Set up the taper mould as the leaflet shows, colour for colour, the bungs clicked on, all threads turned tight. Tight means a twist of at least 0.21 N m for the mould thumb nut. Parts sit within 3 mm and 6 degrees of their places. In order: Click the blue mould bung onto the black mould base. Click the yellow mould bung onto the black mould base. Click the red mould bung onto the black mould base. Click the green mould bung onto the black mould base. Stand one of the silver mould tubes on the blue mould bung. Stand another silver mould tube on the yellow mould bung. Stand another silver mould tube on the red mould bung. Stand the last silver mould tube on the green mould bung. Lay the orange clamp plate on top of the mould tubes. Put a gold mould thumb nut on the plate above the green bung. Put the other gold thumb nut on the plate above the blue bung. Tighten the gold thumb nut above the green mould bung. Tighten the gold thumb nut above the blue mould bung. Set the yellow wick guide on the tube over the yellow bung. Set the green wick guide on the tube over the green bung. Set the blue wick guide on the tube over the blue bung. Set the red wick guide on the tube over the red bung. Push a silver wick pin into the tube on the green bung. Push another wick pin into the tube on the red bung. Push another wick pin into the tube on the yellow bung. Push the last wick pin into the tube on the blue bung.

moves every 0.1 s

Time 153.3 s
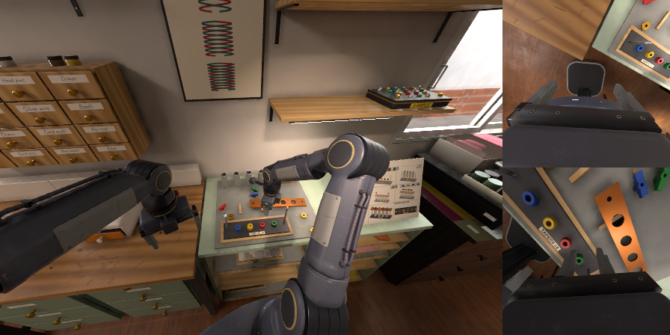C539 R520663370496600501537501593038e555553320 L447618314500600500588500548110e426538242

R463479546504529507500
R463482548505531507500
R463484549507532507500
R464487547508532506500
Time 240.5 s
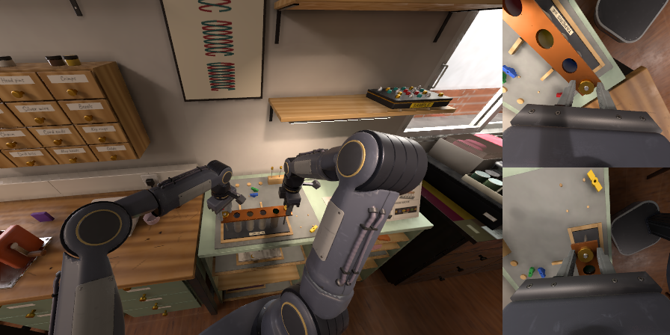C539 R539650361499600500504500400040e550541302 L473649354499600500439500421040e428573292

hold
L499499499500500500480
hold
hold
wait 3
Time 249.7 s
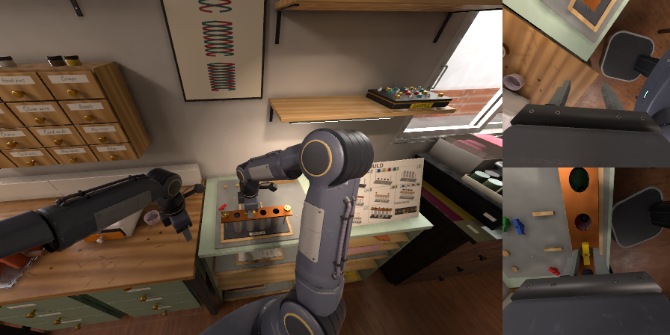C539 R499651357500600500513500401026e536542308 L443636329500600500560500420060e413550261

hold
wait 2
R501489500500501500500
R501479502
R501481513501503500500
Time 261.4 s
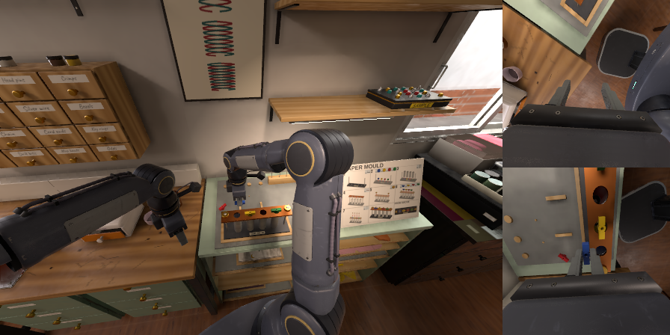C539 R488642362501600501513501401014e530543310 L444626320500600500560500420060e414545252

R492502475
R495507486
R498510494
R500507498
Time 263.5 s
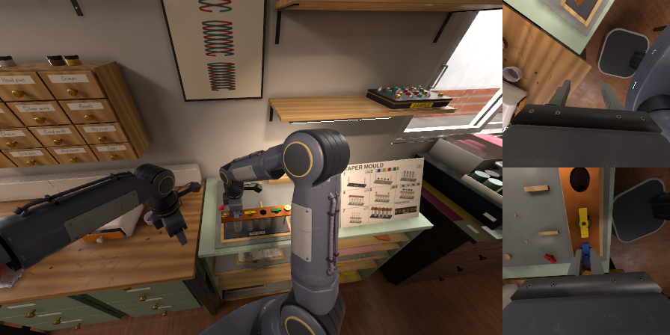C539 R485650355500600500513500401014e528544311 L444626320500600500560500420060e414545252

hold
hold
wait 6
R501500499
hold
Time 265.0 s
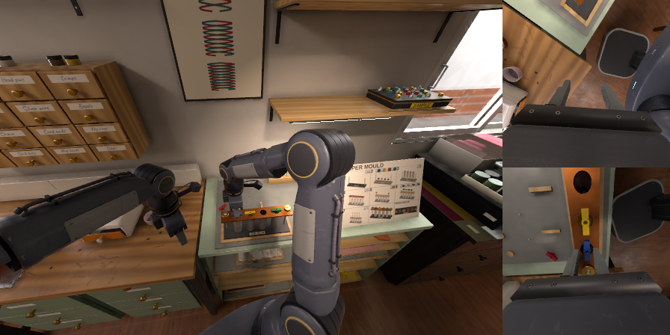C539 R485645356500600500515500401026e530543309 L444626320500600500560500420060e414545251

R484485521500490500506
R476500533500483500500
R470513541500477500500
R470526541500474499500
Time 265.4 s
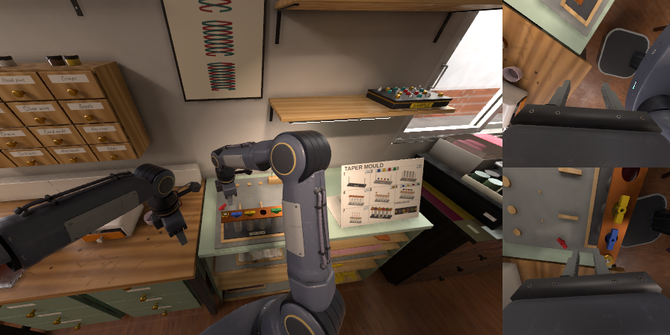C539 R477644367500600500534500406026e522549318 L444626320500600500560500420060e414545252

R473533538501473500500
R479537529501477501500
R484538522501480500500
R490535514501485500500
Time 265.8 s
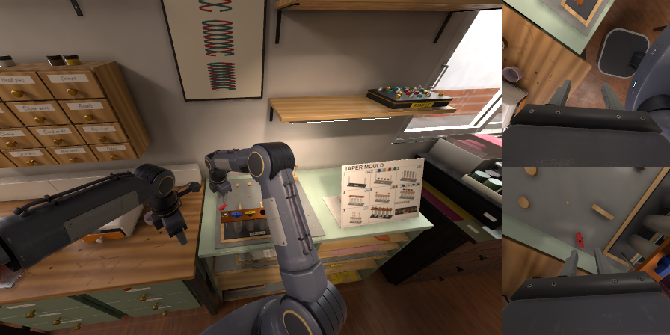C539 R466660383501600500568499427032e511564332 L444626320500600500560500420060e414545251

R494530508500490501500
R498523503500494501500
R499515501501497500500
R500508499
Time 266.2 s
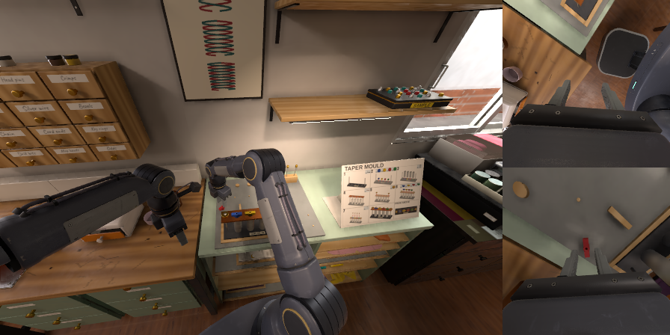C539 R464671386500600500576500435032e508571336 L444626320500600500560500420060e414545251

hold
hold
hold
hold
R500506499
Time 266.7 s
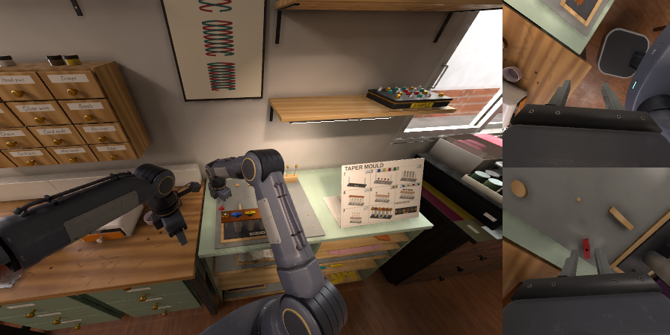C539 R464672386500600500576500435032e508571336 L444626320500600500560500420060e414545251

R500513498500499500500
R501514498
R501510499500500500477
R501505500
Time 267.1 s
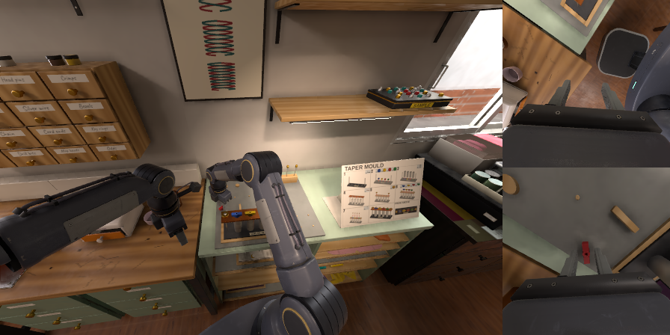C539 R464677386501600500576500436032e507574338 L444626320500600500560500420060e414545251

R500502500
R500500499e503503503
hold
hold
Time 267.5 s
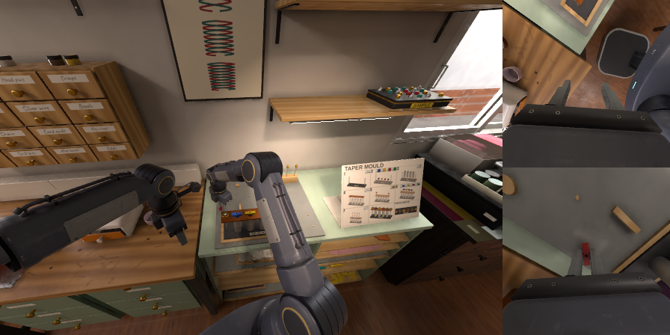C539 R464678386501600500576500435014e508574338 L444626320500600500560500420060e414545251

hold
hold
R501488499500501500500
R503474497500503500500
R512462492500507500500
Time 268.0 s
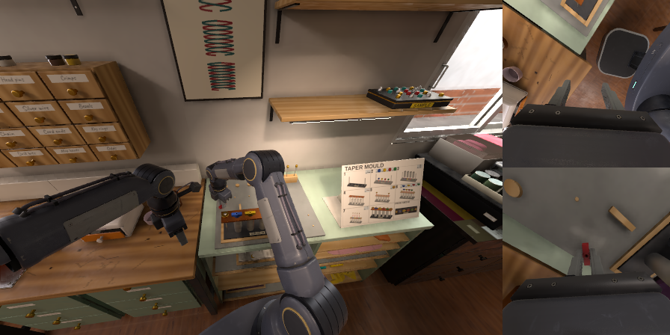C539 R465673385500600500575500434014e509571336 L444626320500600500560500420060e414545251

R522457487500512500500
R532457482500517500500
R540461478500520500500
R545467475500521500500
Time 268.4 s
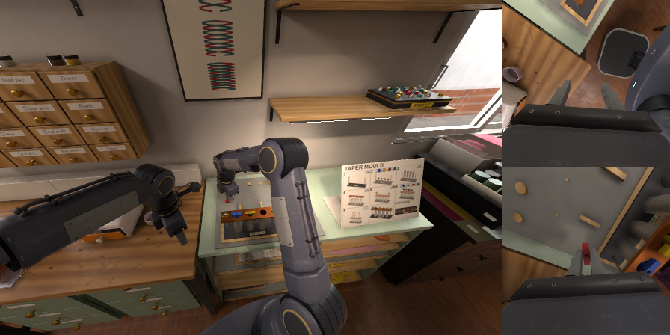C539 R477655378500600501557501418014e520555326 L444626320500600500560500420060e414545251

R548471473500522500500
R548476473499521500500
R548480474499520499500
R543486476499517499500
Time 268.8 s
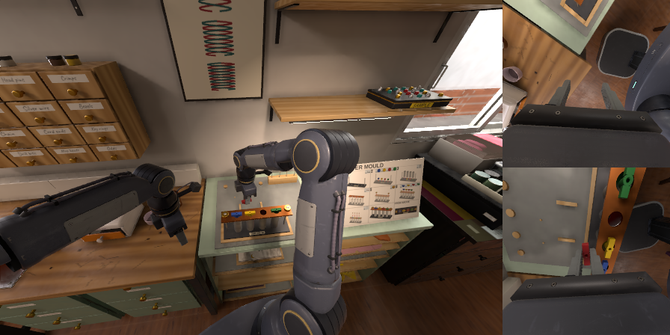C539 R498644367500600500529500404014e535544311 L444626320500600500560500420060e414545251

R538491478500513499500
R531497483500509499500
R524502486500506500500
R513508492500503500500
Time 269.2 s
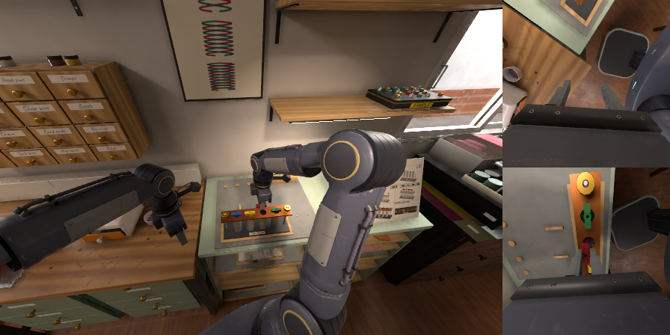C539 R511642360500600500514500401014e544540303 L444626320500600500560500420060e414545252

R506510497
R501507499
R500502499500500500500
R500499498
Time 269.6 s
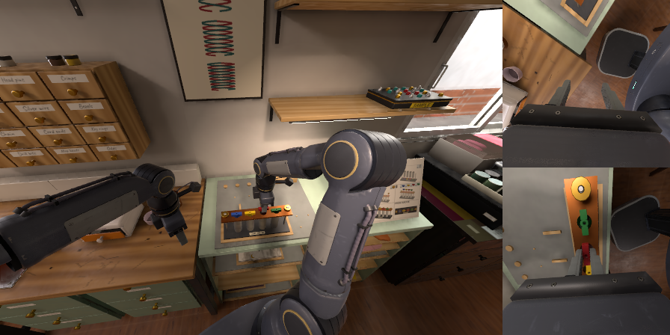C539 R513646359501600500513500401014e544541303 L444626320500600500560500420060e414545251

hold
hold
hold
R500504499500502500500
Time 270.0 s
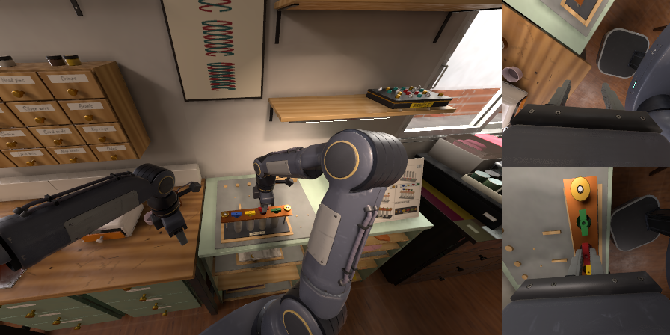C539 R513646359501600500513500401014e544541303 L444626320500600500560500420060e414545252

R500510499
R500511499
R500509499501501500500
R500505498
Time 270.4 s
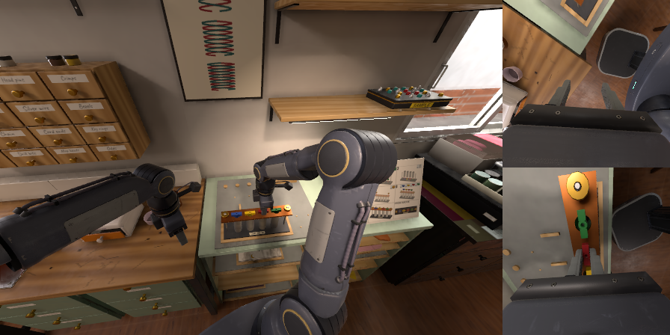C539 R513651359501600501510501400014e542541305 L444626320500600500560500420060e414545251

R500501498500500500500
hold
hold
R500500499500500500512
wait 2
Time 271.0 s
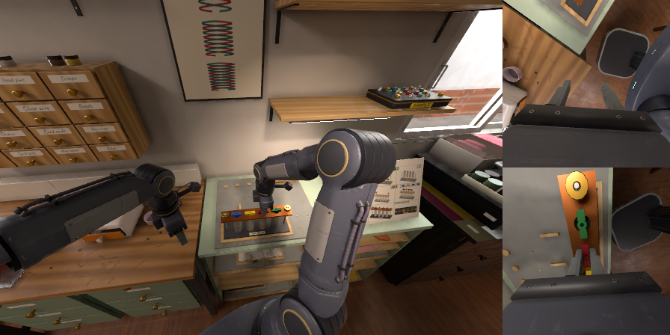C539 R513651359501600500510500401014e542541306 L444626320500600500560500420060e414545252

R500499499
hold
hold
hold
hold
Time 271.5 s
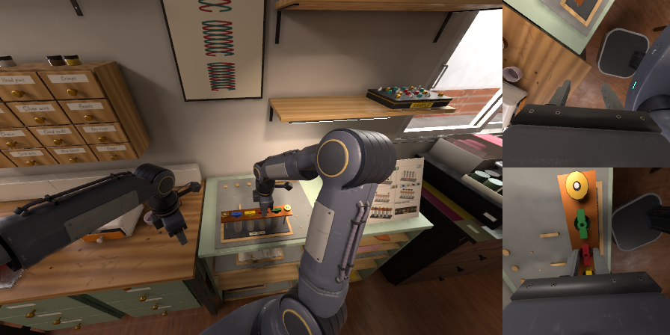C539 R513650359501600500510500401026e542541306 L444626320500600500560500420060e414545252

R501487500500499500500
R502475502500496499500
R509469512501490496500
R517469525501483494500
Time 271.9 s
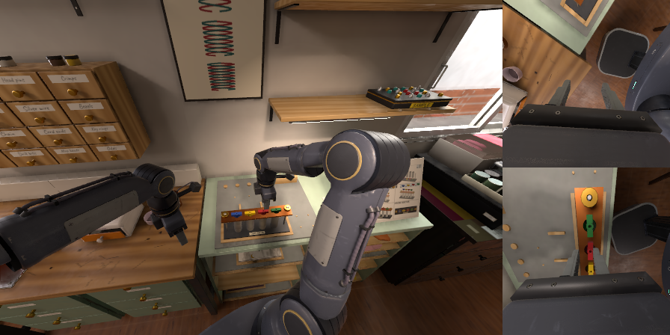C539 R516640363504600501521500402026e544540303 L444626320500600500560500420060e414545252

R524477538502477492500
R529486546504472490500
R530492547505469489500
R528496546507468490504
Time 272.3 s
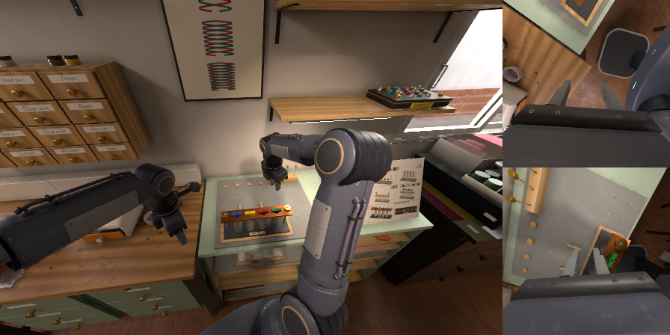C539 R529635383516598511560499420026e543543308 L444626320500600500560500420060e414545251

R526500545508469491500
R525501545509468491500
R524503544510468493500
R523505544511469494500
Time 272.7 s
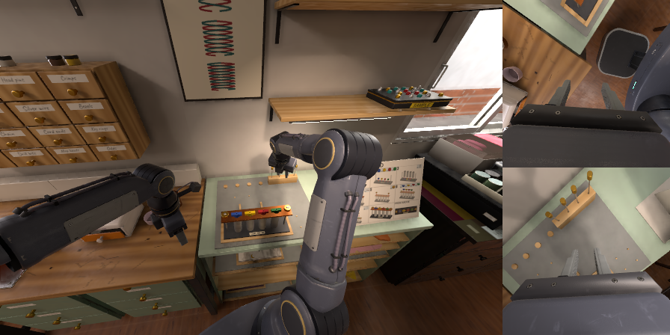C539 R540636403517593532590499457030e544546314 L444626320500600500560500420060e414545251

R522506546511470496500
R521507546511471497500
R520509542510474498500
R517509537509479500500
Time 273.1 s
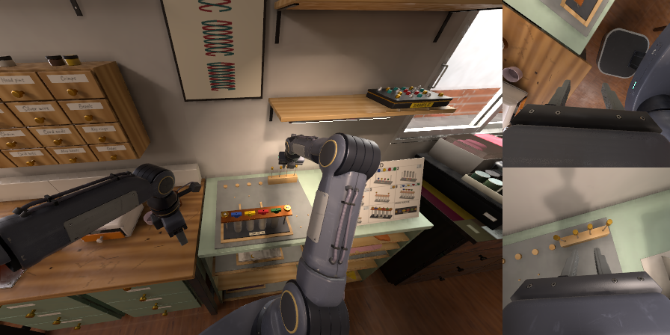C539 R549640422504587549600498497030e551553322 L444626320500600500560500420060e414545251

R514509533507484500500
R510510526505489500500
R504510517504493501500
R501508510
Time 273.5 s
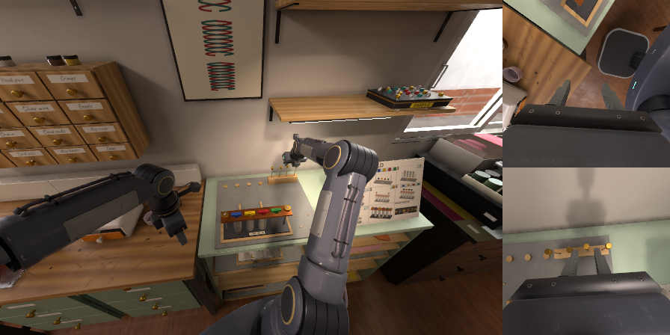C539 R553645433495583555599498512030e559562329 L444626320500600500560500420060e414545251

R500504504501499500500
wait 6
R499498499
hold
hold
R499499498
hold
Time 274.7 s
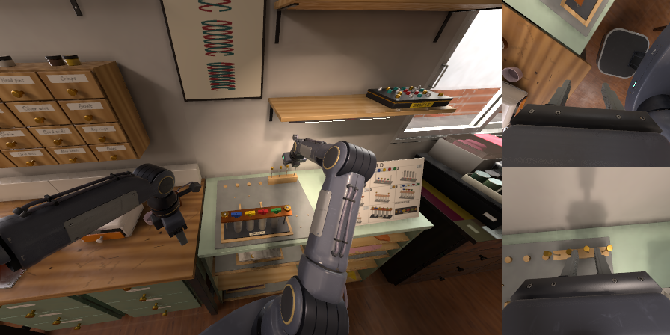C539 R552645434495583555599498512030e559563330 L444626320500600500560500420060e414545251

R500500499
R499506503500499500500
R499512507
R499513507500499500500
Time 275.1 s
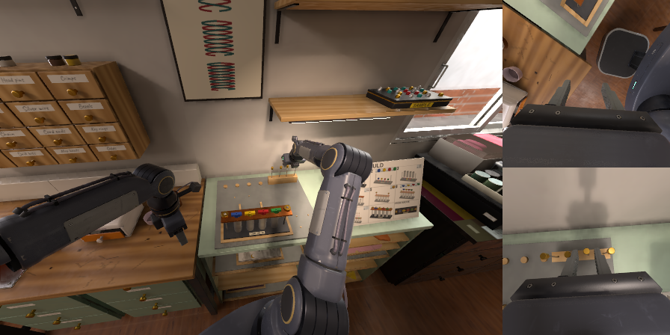C539 R552649436494583555599498513030e559566332 L444626320500600500560500420060e414545251

R499510505500499500479e503511508
R499505502e503507505
R500501500e501503502
hold
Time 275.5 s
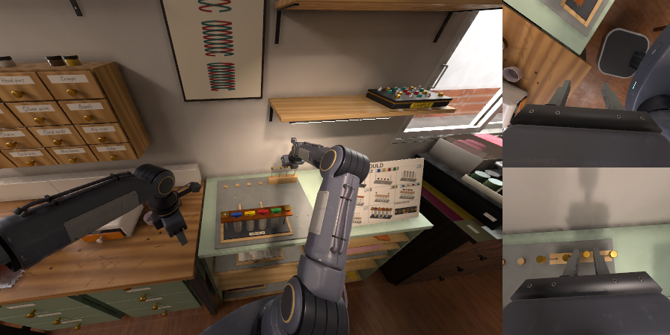C539 R552652437494583555599498514026e560569334 L444626320500600500560500420060e414545251

hold
hold
hold
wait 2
R499486499
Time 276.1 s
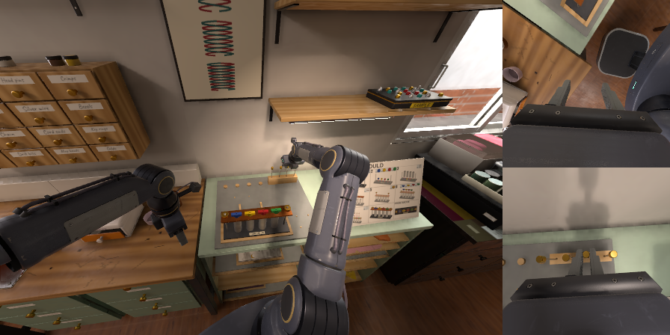C539 R552652437494583555599498514012e560569334 L444626320500600500560500420060e414545251

R499474499
R499467498
R498467496
R495470486501497500500
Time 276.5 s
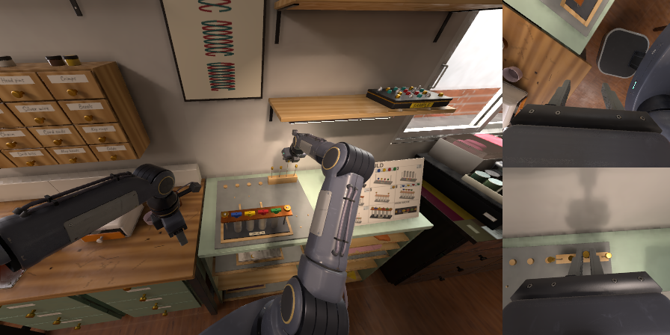C539 R552639437494583555599498514012e559564330 L444626320500600500560500420060e414545251

R490474473501493500500
R486474457500488500500
R482473446499483500500
R480475441499480501500
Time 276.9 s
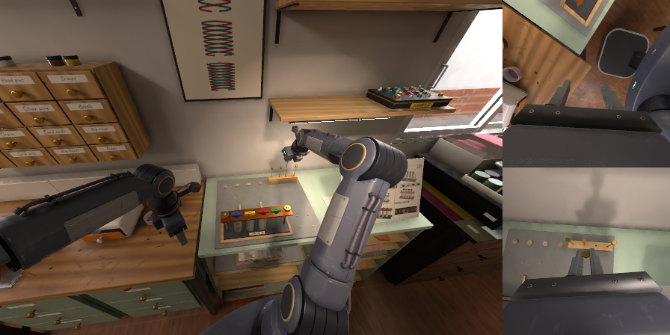C539 R546628420485583554595498531012e563552315 L444626320500600500560500420060e414545251

R479477438499478501500
R478479438499477501500
R478480438499476501500
R479481437500476500500
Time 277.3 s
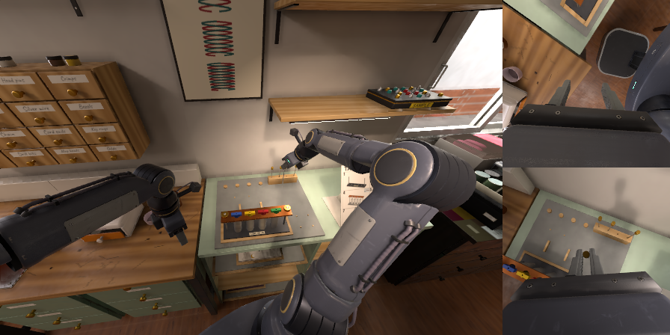C539 R537619394467583545580499560012e563542294 L444626320500600500560500420060e414545252

R479482437500478500500
R481486442499482501500
R484490450499486501500
R488495460499489501500
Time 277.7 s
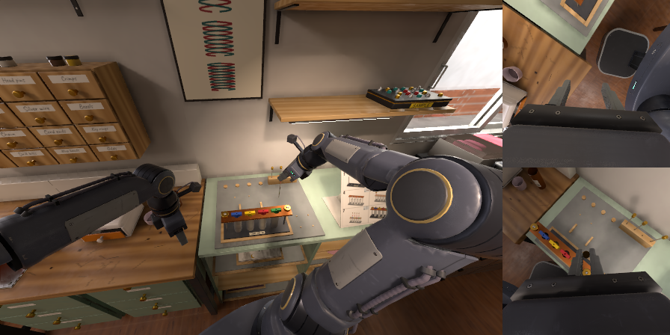C539 R529613370456583534560499580012e554536276 L444626320500600500560500420060e414545252

R491500469499493500500
R495506481499496500500
R498509492
R499507497
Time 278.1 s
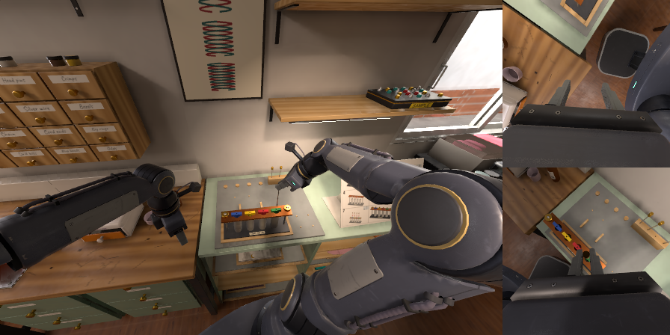C539 R526614361454583530555500584012e552536271 L444626320500600500560500420060e414545252

hold
hold
hold
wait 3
R501499499
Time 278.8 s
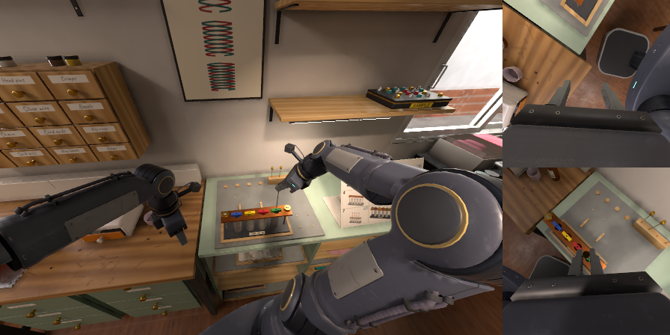C539 R526616361453583530555500584012e552536271 L444626320500600500560500420060e414545252

hold
hold
R500500499
hold
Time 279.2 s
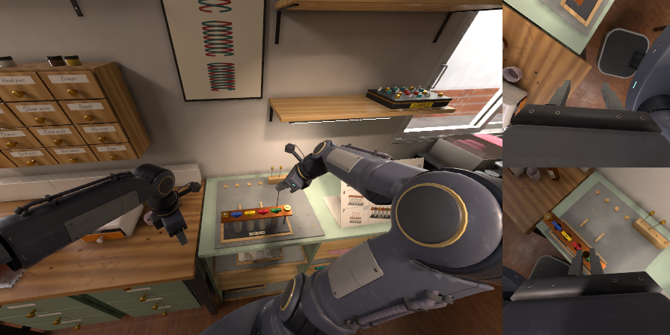C539 R526616361453583530555500584012e552536271 L444626320500600500560500420060e414545252

R500500499
R500504499
R500509499501500501500
R500512499
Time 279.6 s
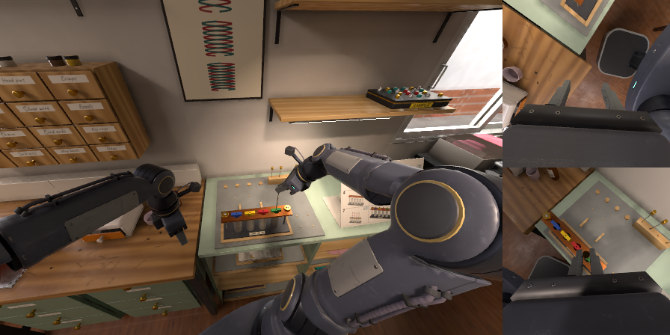C539 R526618361453583531555500584012e553536272 L444626320500600500560500420060e414545252

R500514498
R500520498
R501527499
R501534499
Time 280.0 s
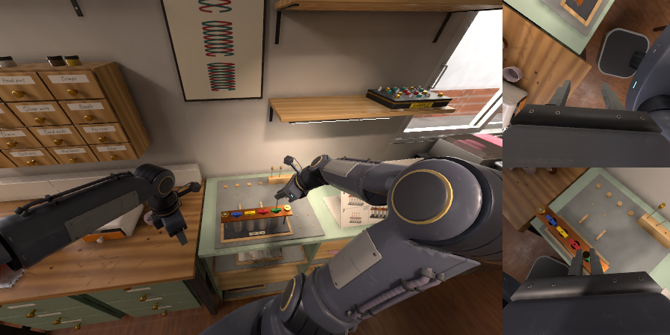C539 R526629361453583531555500584012e555537277 L444626320500600500560500420060e414545252

R500537499
R500533499
R500529499
R501521498
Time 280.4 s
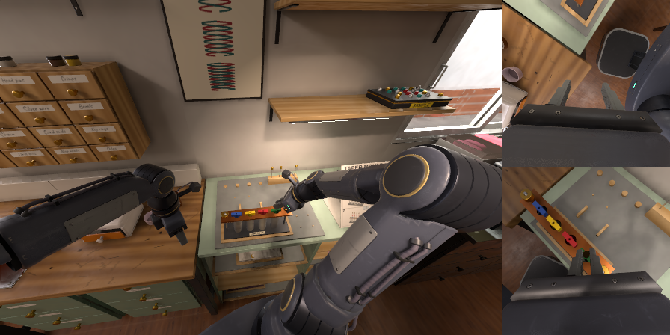C539 R526644361453582531555500584012e560539287 L444626320500600500560500420060e414545252

R501513498
R500507498
hold
hold
R500499499500500500513
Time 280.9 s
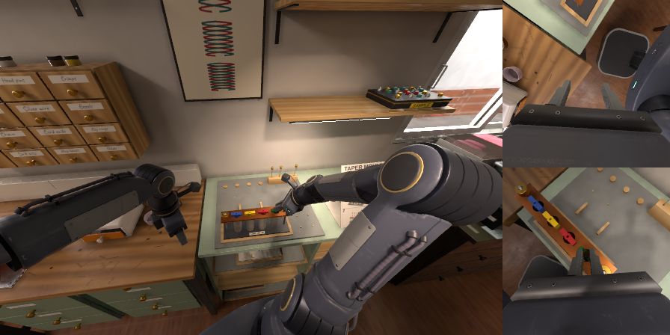C539 R526646361453583531555500584012e561540290 L444626320500600500560500420060e414545252

hold
hold
hold
hold
hold
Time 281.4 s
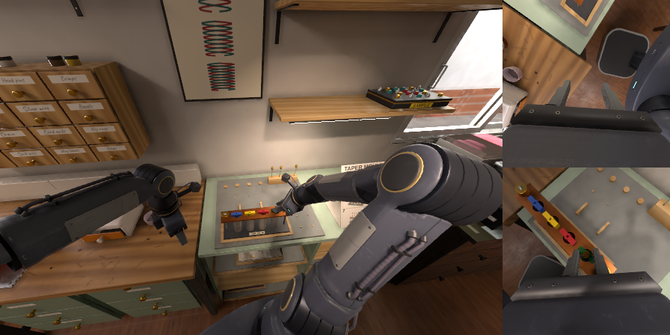C539 R526646361453583531555500584025e561540290 L444626320500600500560500420060e414545252

R500488500
R501477502500501500500
R507475512500504500500
R514479525500508500500
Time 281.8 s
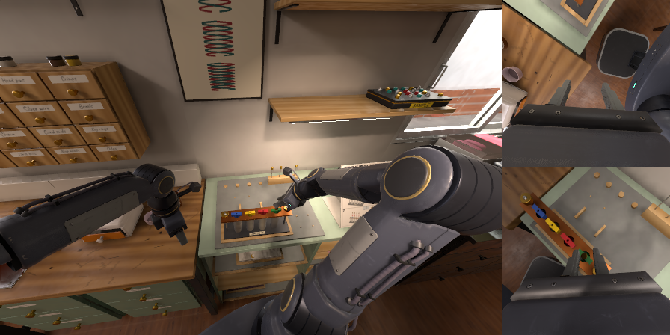C539 R528639364454583532557500582025e559539286 L444626320500600500560500420060e414545252

R522486539499512500500
R528491550500516501505
R530496555500519501500
R531500555500521501500e512515530
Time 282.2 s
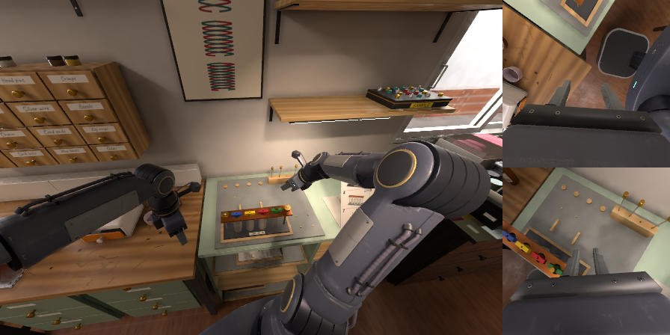C539 R539635384461583541574502567025e563543295 L444626320500600500560500420060e414545252

R532502556500523500500e510517532
R531504554500523500500
R530506554501522501500
R529507552501521501500
